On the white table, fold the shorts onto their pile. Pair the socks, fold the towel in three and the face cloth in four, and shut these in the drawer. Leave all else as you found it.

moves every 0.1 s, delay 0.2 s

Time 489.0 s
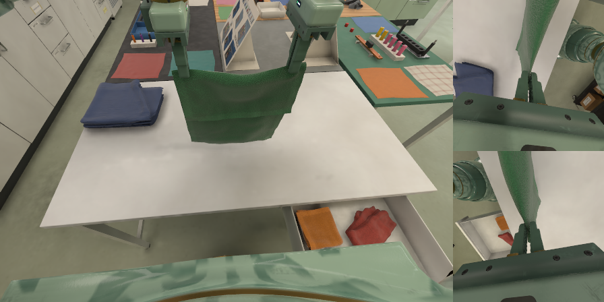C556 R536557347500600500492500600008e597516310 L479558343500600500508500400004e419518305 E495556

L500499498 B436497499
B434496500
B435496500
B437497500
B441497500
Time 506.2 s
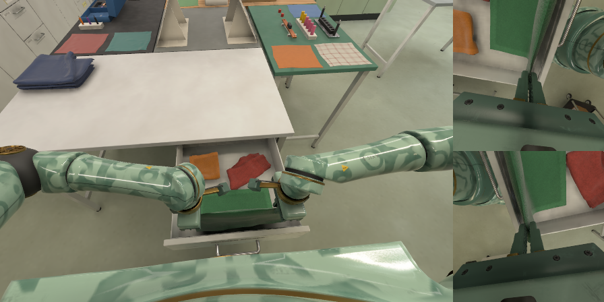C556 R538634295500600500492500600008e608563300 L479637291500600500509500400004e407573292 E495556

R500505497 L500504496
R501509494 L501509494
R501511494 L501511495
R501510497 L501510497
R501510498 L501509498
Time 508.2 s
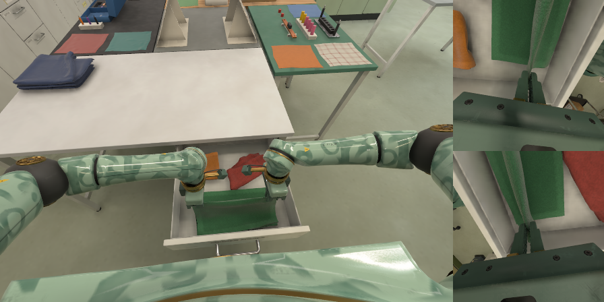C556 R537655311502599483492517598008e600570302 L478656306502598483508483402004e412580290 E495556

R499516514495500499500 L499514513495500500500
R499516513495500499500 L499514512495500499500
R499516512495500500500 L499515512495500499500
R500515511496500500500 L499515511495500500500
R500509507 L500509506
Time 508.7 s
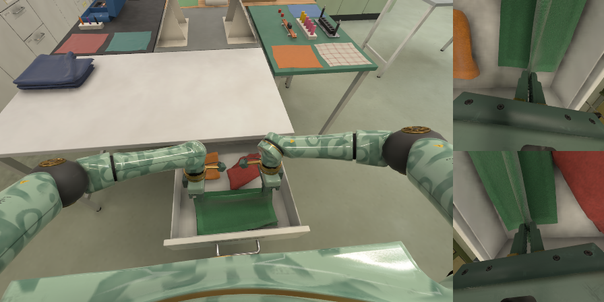C556 R536664320502596471492529596008e590575305 L477665314503596472507472404004e422584291 E495556

R500503503499500500500
R500500500500500500500
R500499499
L500500500
hold
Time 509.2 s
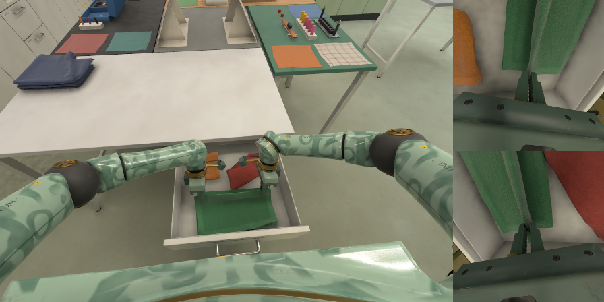C556 R536667322502595469492531595008e587576306 L477668315502595470507470405004e425585292 E495556

hold
R500507505498500499500 L499507505497500500500
R500515510495500499500 L499514510494500500500
R500516511494500499500 L500515511494500499500
R499513509495500500500 L499512509495500500500
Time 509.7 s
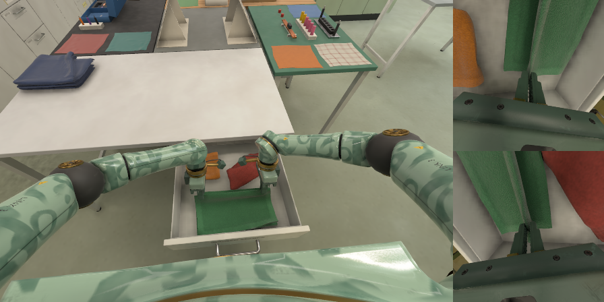C556 R536670324503594466493534594008e582578306 L477671318503594465507465407004e430586292 E495556

R499511506496500500500 L499509506497500500500
R500509504 L500508504498500500500
R500508503498500499500 L500507504498500500500
R500507503498500499500 L500506503498500500500
R500505502498500500500 L500504502498500500500
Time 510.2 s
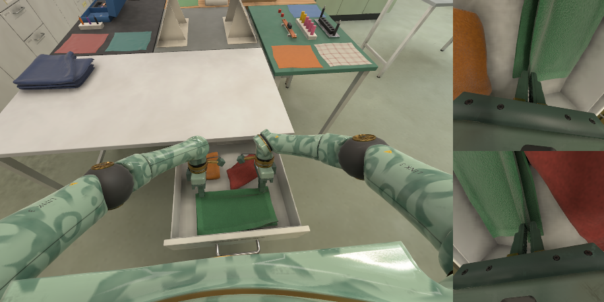C556 R536676327503591460493541591008e573582306 L477676321504591459507459409004e441587292 E495556

R500503500498500500500 L500502501498500500500
hold
hold
hold
hold
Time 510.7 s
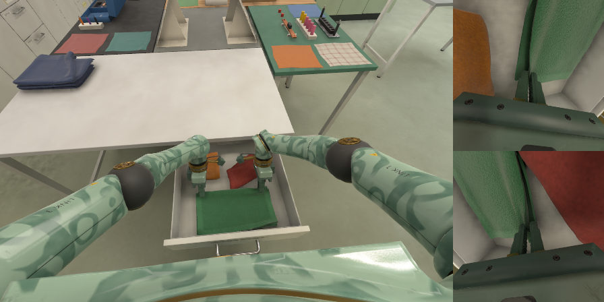C556 R536678328503590456493544590008e567584305 L477678322504590457507456410004e453586292 E495556

R500500500500500500504 L500500499500500500510
L500500499500500500505
R500499500
R500499500500499500497 L500499500
hold
R500500499500500500500
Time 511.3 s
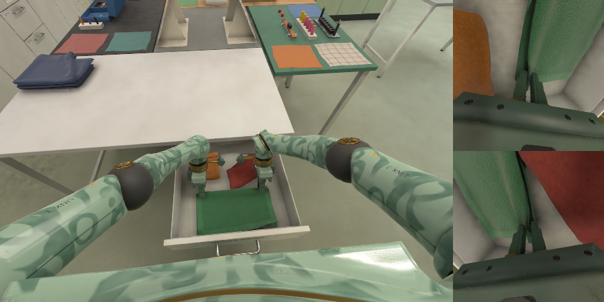C556 R536678328503590456493544590012e566584305 L477678322504590457507456410009e453586291 E495556

R500500499500500500507 L500500500500500500509
R500499500
R500499500 L500499499
hold
hold
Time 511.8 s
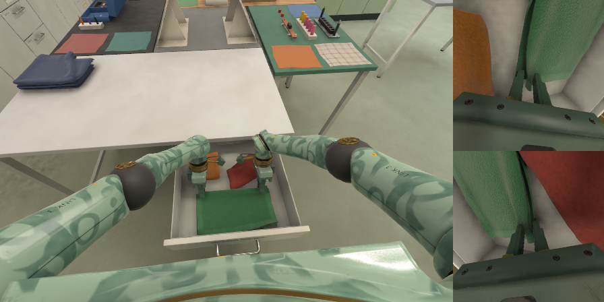C556 R536678328504590456492544590018e566583305 L477678322504590457507456410018e453586292 E495556

hold
hold
hold
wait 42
R500499500500500500508 L500499500500500500508
hold
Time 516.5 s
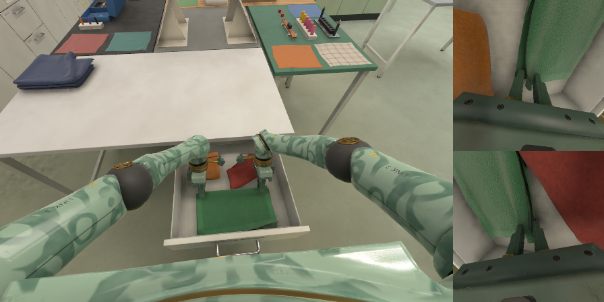C556 R536678328504590456492544590018e566583305 L477678322504590457507456410018e452586292 E495556

hold
hold
hold
hold
R500499500 L500499500
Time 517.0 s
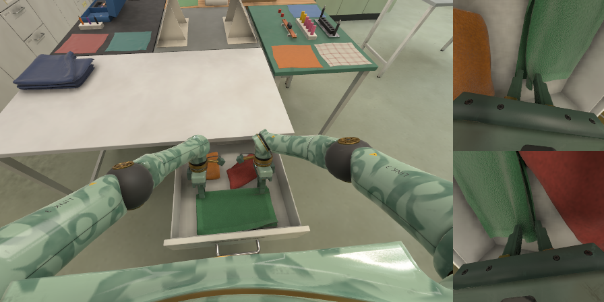C556 R536678328504590456492544590026e566583306 L477678322504590456507456410026e452586292 E495556

R500499501 L500499502
R500498503 L499498504
R500497505 L500496504e523493500
R499495506 L500495505e522492500
R499494506501500500500 L500494506501500500500e507495502
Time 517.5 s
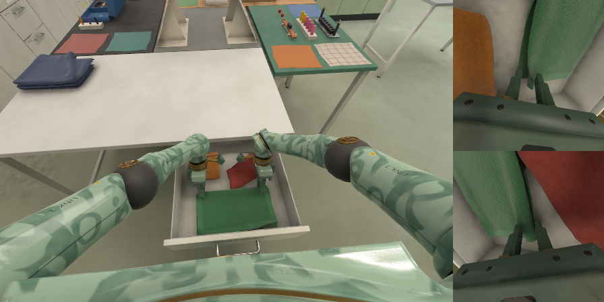C556 R536677329504590456492544590026e566583306 L477677323504590456507456410026e455585292 E495556

R500492505502500500503 L500493507501500500503e486499504
R500490505 L499491506501500500500e469503506
R499488504502500500500 L499488503502500500500e456504505
R500485502504500500500 L499485502504500501500e453502504
R500482500505500501500 L499482500505500501500e458499503
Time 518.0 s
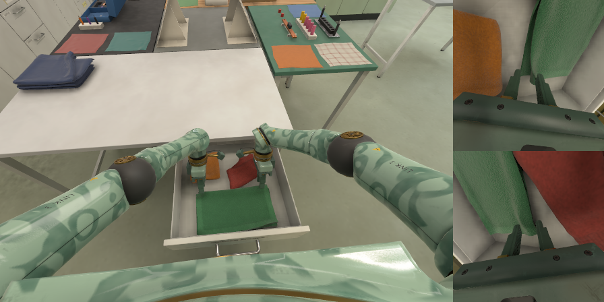C556 R535673332504591458492542590029e567581307 L477673326504591458507458410029e454583293 E495556

R500479499505501501500 L501479498505500500500e463495502
R500476497505501501503 L501475498505500499503
R500473496505500501500 L501473496505500500500
R500478496503500500500 L500478496504500500500
R500489497501500500500 L500489497
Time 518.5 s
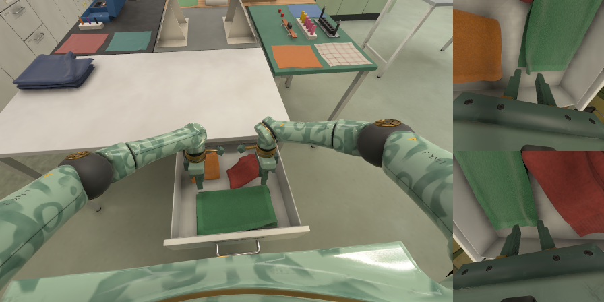C556 R536660332502595468492532595032e583572309 L476660326503595468508468406032e429581295 E495556

hold
R500500500
L501500499
hold
hold
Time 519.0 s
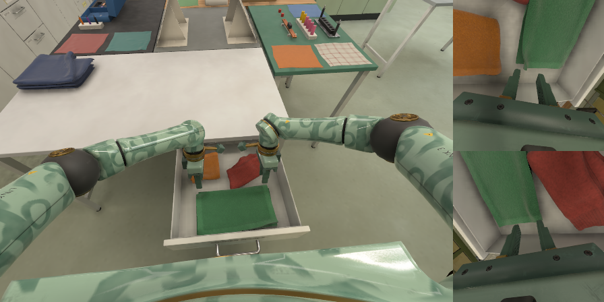C556 R536658331502595469492531595032e585570310 L476658325503595469508469405032e426580295 E495556

hold
hold
hold
L501500500
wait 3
R500491499502500500506 L497506490501500500494
R501484498503500500512e512494498 L495512481501500500488
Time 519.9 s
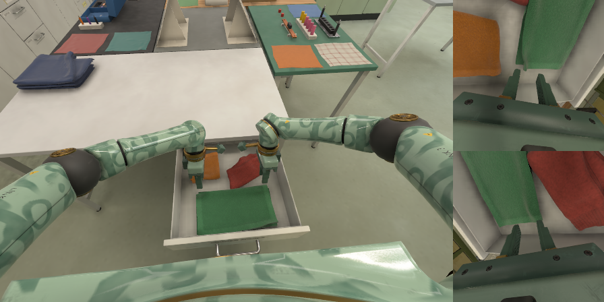C556 R536658331502595469492531595032e585570310 L477658325503595469508469405032e426580295 E495556

R502481497503500500500 L494515479501500500500
R502481497503500500506 L495515482502500500494
R503480498503500500500 L496515486
R503480498502500500507 L497515489501500500500
R503480497502500500500 L500515491501500500500
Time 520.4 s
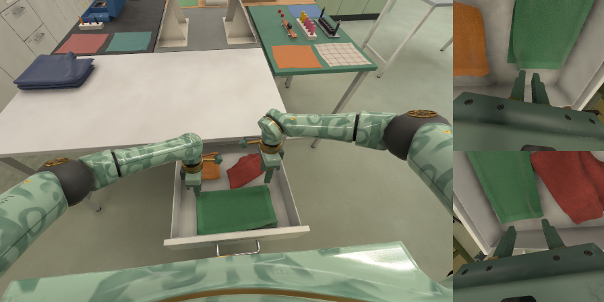C556 R536649330502597475492526596050e592566309 L474665317503596472508472404014e421584290 E495556

R503479497503500501507 L500515494
R504479497503500501500 L501516496501500500500
R504478497503500500506 L501516496
R505479497503500500500 L500512497501500500500
R505480497502500500508 L500509499501500500500
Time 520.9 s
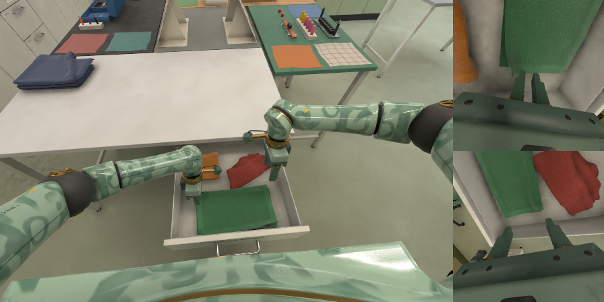C556 R538639329501598479492521598064e597561308 L474673313503596473508473404014e422588288 E495556

R505480497502500500500 L499505502
R505481498503500500508 L500502505
R505483498503500500500 L500501509
R506484498503500500505 L499501511
R506485498503500500500 L499500512
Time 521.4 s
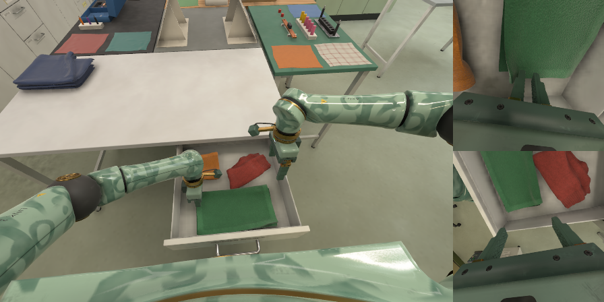C556 R541627328501599486492514599086e604553306 L474678314502596474508474404014e426590287 E495556

R505486498503500500505 L499499512
R505487498503500500500 L498500513
R505488499503500500505 L499500514
R505489499503500501500 L499500513
R505490499503500501505 L499499512
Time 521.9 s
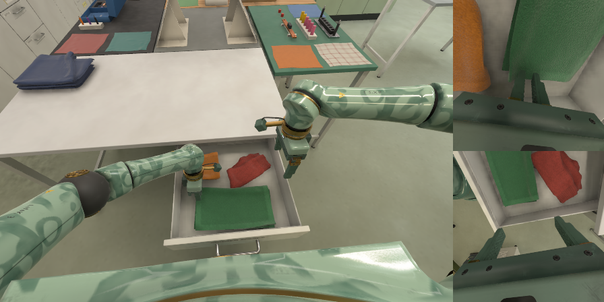C556 R544620327501600492492508599101e609549304 L473678321503596474508474404014e431589289 E495556

R504491499502500500500 L499497510
R504491498502500500505 L499494509
R504492498502500500500 L499490507
R504493499502500500500 L500487505501500500500
R503494500 L500484502503500501500
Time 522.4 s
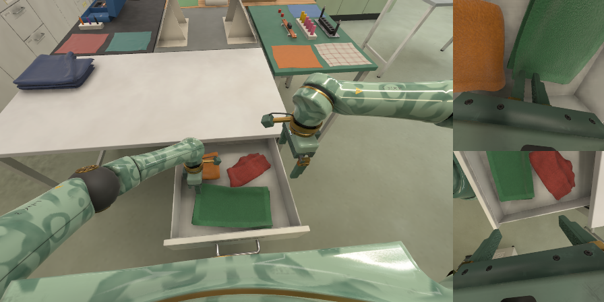C556 R546615326500600496492504600110e612547302 L473677327503596474508474404014e434588291 E495556

R502495500501500500500 L501481498506500501500
R502496499501500500500 L501476494507500500500
R502497499501500500500 L502471490507500500500e470487502
R502498500 L503466486506500500500
R502498500501500500500 L504466485506500500500
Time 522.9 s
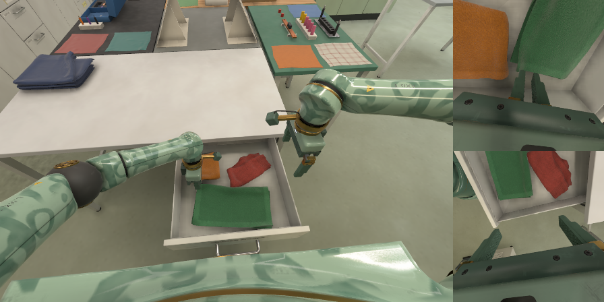C556 R548612326500600499492501600110e615545300 L473665327502599483508483402014e421583292 E495556

L502478489
hold
hold
L501500500
L501498498500500500503
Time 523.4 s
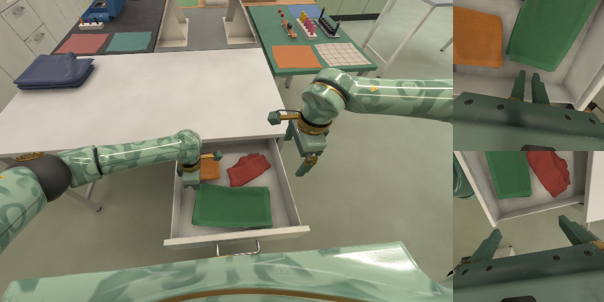C556 R549611326500600500492500600110e615545300 L474654322501599490508490401014e414579292 E495556

L499491489502500499500
L497484478504500498492
L496482472505500497500
L496484471505499496500
L496488470504499496500
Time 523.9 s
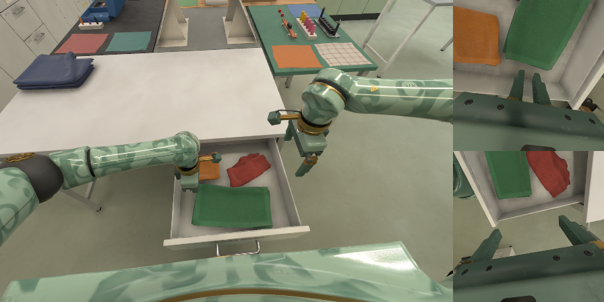C556 R549611326500600500492500600110e615545299 L474651317503600493508493401010e409577291 E495556

L495492468504500496500
L493497466504500496500
L491500463503500496492
L490501462503500495500
L490501461503501495500
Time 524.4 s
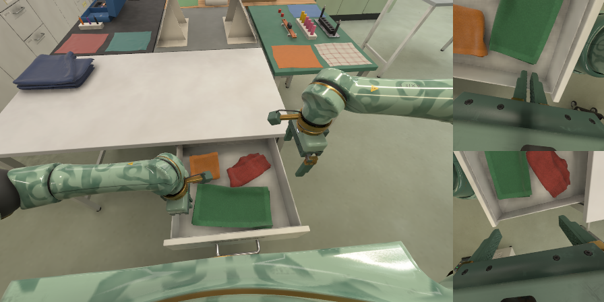C556 R549611326500600500492500600110e615545299 L471645298511599503508502400008e394578279 E495556

L492502462503501495500
L494503465503500495500
L496507468504500495500
L498512471504501495500
L500516476505501496500
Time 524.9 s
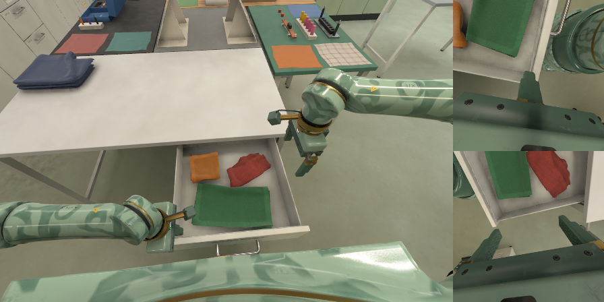C556 R549611326500600500492500600110e615545299 L466646278520597509508508401000e384580263 E495556

L501519482505500496500
R500500500 L501518491504500497500
L500517498503500499500
L499516501503500500500
L499516501503500501500
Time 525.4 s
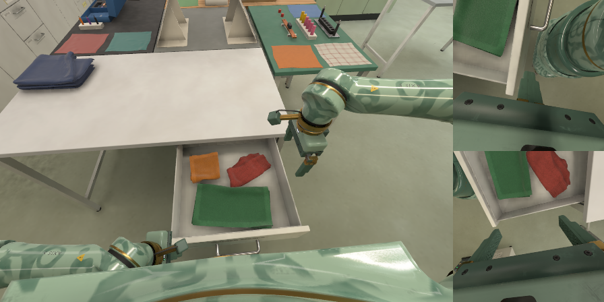C556 R549611326500600500492500600110e615545300 L466656269527595517508515402000e383584254 E495556

L500516501503500501500
L501515501503500500500
L500509501
hold
hold
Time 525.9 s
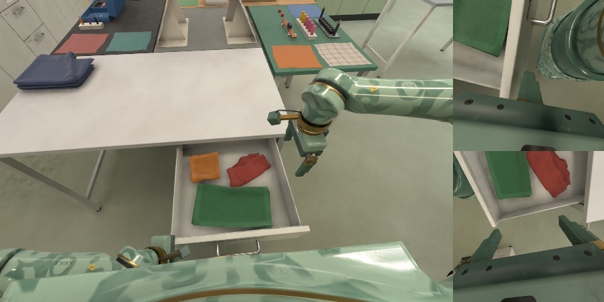C556 R549612326500600500492500600110e615545300 L466664269526594522508521402000e385587252 E495556

L500502504502500500500
L499504508504500500500
L499504510505500501500
L499503511505500501500
L499503515506500501500
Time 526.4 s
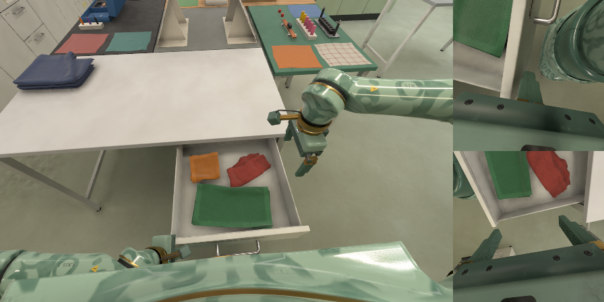C556 R549612326500600500492500600110e615545300 L466666272526593526508524403000e385588251 E495556

L498504521506500501500
L498504525506499502500
L498503527507499502500e505502509
L497503529507499502500
L497504531507500502500
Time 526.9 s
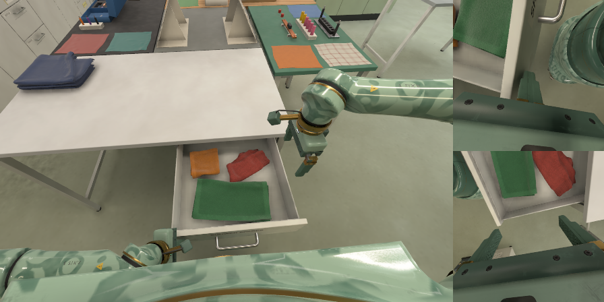C556 R549612326500600500492500600110e615545300 L465667279524591534508533406000e386589252 E495556

L497504534507500502500
L496503536506499502500
L496502536506499502500
L496502535507499502500
L496502536507499502500e507500513
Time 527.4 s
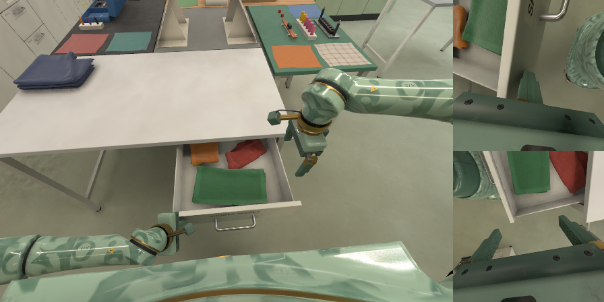C556 R549611326500600500492500600110e615545300 L464668295520587545508544411000e389589257 E495556

L496502535507500502500e507499514
L496502535506500502500
L496502533506499502500
L496502532506499501500
L497502531504499501500
